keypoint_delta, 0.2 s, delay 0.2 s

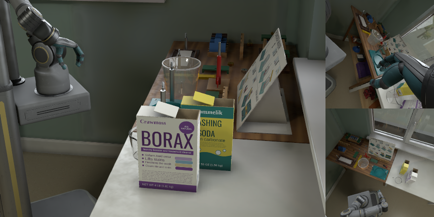R -325 581 1617, 7 100 4, 88 -8 47, 36, tips 12 15 104, 18 64 105, 3 63 105. Base. Camera 821, -1 42 91, 100 1 0

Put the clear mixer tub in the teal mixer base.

R500500500496500499504500503t500500500i500500500m500500500 B567554358
